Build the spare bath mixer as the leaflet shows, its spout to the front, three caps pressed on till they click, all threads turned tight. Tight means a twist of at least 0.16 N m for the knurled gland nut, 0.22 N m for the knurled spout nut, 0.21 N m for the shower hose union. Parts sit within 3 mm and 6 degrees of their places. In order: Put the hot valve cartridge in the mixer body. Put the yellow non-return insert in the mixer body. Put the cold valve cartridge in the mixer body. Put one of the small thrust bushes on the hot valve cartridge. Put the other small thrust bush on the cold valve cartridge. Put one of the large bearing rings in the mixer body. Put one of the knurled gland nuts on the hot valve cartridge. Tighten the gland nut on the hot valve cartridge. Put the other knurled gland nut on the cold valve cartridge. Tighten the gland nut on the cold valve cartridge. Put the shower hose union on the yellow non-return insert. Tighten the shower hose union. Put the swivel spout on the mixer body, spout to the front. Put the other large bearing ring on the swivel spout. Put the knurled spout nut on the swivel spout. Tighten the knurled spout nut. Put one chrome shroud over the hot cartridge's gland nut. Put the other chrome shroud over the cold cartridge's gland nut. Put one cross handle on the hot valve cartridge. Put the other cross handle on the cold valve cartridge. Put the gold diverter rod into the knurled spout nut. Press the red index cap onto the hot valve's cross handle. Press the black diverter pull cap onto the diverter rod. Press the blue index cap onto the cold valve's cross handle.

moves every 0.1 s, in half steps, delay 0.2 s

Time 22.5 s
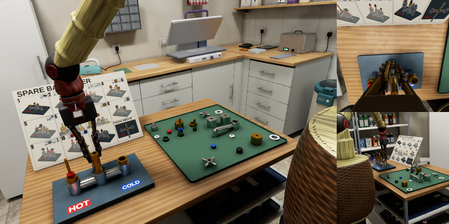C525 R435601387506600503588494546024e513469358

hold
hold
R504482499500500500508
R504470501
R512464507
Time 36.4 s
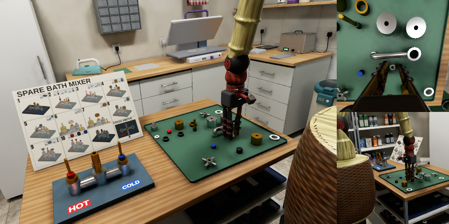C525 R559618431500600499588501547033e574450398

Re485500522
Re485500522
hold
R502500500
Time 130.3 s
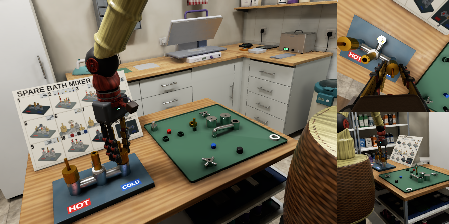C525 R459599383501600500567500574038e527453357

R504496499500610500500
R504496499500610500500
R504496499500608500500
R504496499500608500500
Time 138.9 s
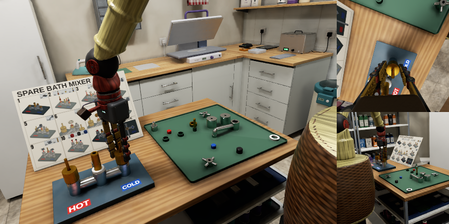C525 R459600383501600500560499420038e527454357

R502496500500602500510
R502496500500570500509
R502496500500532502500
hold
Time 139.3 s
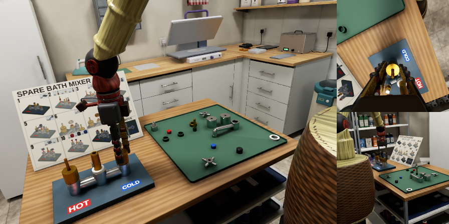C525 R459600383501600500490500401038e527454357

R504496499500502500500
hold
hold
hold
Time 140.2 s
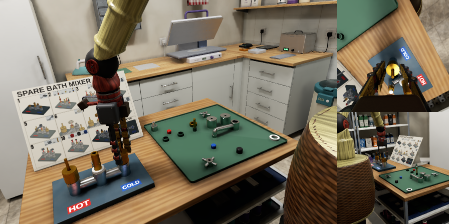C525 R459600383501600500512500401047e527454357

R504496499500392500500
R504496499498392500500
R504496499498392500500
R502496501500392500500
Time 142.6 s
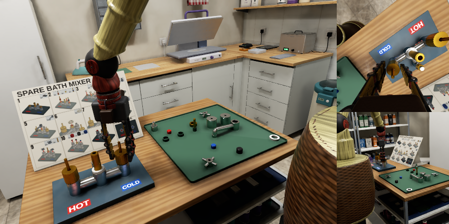C525 R459600383501600500401501487047e527454357

R504496499498392500500
R504496499498400500484
R502496500500432500500
R502496500500468500500
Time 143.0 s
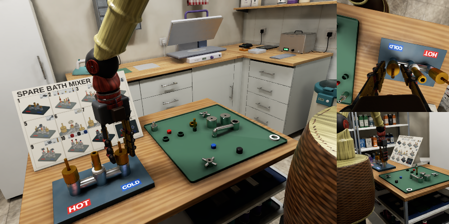C525 R459600383501600499437500422047e527454357

hold
R504496499500498500500
hold
hold
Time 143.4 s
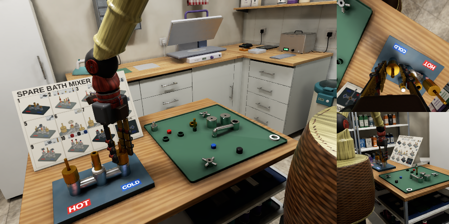C525 R459600383501600500449500414039e527454357

R504496499500500500492
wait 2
R504496499500544500500
R504496499500586500500
R504496499500606500500
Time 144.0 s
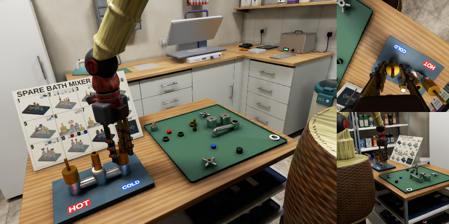C525 R459600383501600500447501415038e527454357

R504496501500608500500
R504496501502608500500
R504496499502608500500
R504498499502606500500
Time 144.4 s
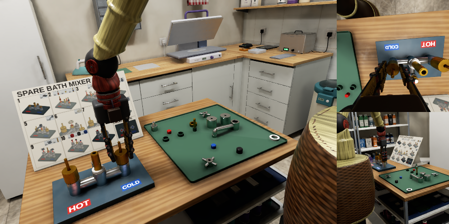C525 R459600383501600499403501475038e527454357

R504498501500606500500
R504498501500608500500
R504498501502608500500
R504498501502608500500
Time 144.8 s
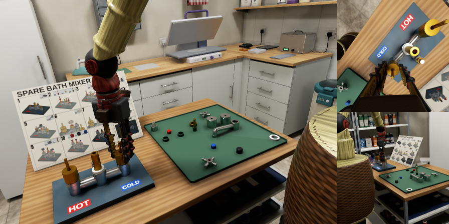C525 R459600383501600499413501550038e527454357

R504498501502608500500
R504498501502608501500
R504498499502606501500
R504496499502606500500
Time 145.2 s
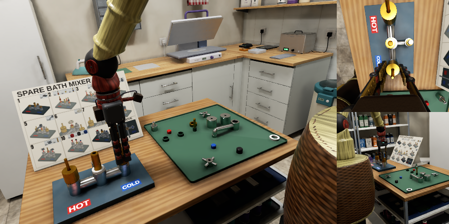C525 R459600383501600499474501597038e527454357

R504496499502608500500
R504496499502608500500
R504496499502608500500
R504496499502608500500
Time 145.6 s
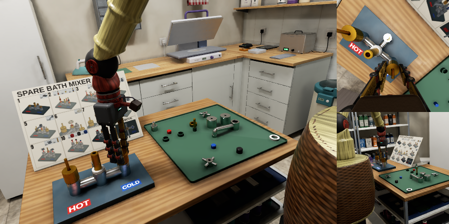C525 R459600383501600499549500587038e527454357

R504496499502608500500
R504496499502606500500
R504496499501604498500
R504496499501588498500
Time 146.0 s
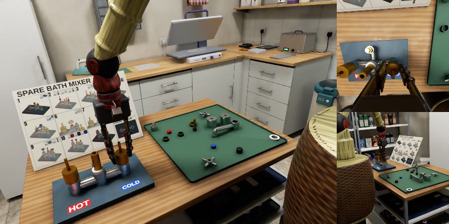C525 R459600383500600499596500527038e527454357

R504496499501566498500
R504496499501536498500
hold
hold
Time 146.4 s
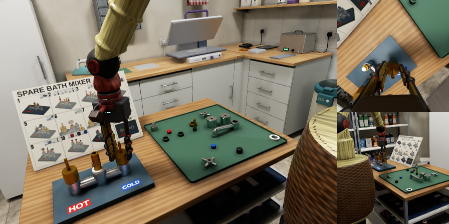C525 R459600383500600500596500471038e527454357

hold
R504496499500532498500
R504496499500558498500
R504496499500546498500
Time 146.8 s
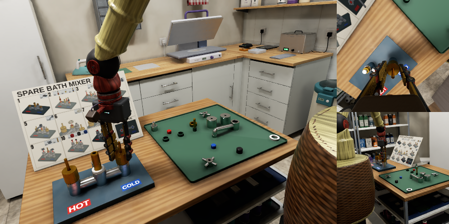C525 R459600383500600500595500468038e527454357

hold
hold
hold
R504496499500538498500
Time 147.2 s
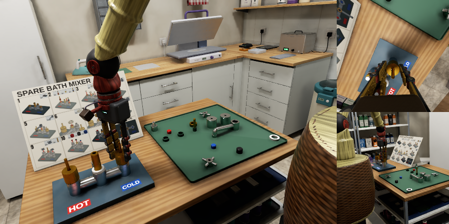C525 R459600383500600500583500445038e527454357

R504496499500574498500
R504498499500592498500
R501498498500588498512
R504498501502562501500
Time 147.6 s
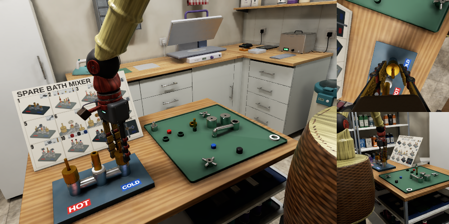C525 R459600383501600499561499421039e527454357

R504496501500532502500
hold
R504496501500504500500
R502496500
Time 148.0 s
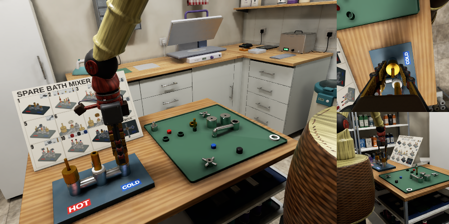C525 R459600383501600500529499404041e527454357

hold
hold
hold
hold
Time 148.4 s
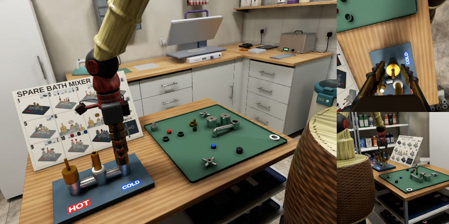C525 R459600383501600500528499404050e527454357

R504478499
R504458499500500500492
R503428503
R507410511
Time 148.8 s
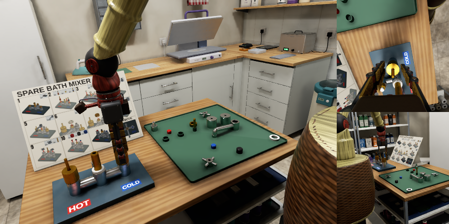C525 R459597383501600500528499404050e528452356

R510416535
R520442557
R524476585
R527500603500498500500
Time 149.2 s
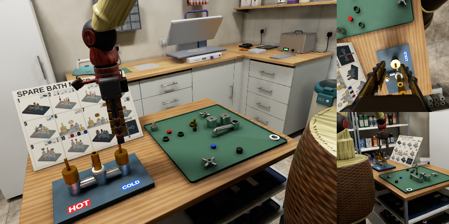C525 R461581389501600500528500404042e535444358

R530524608
R529532604
R531538602
R531536602502498501500
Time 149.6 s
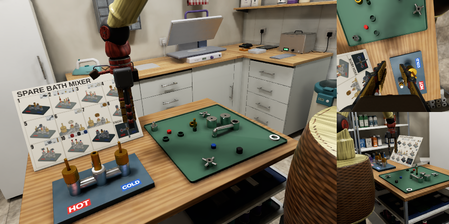C525 R466585411501600499529499404042e536448369

R531538602
R531538602
R529540604500500502500
R529540602
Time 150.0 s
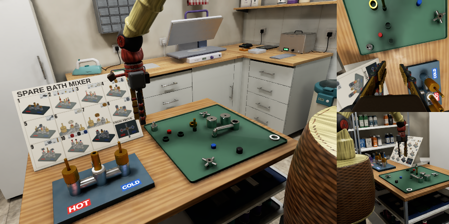C525 R472594432501600499530499404042e537457382

R528538590502498501500
R522532573
R516524550
R511518528
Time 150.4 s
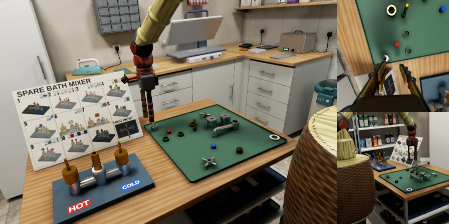C525 R477602452500600498530498405042e538468394

R505508513
hold
hold
hold
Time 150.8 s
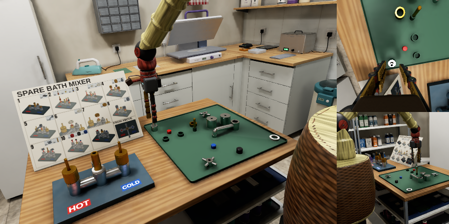C525 R478606456500600499530499405042e538471396

R504508501
R505522505
R505540503
R502546501
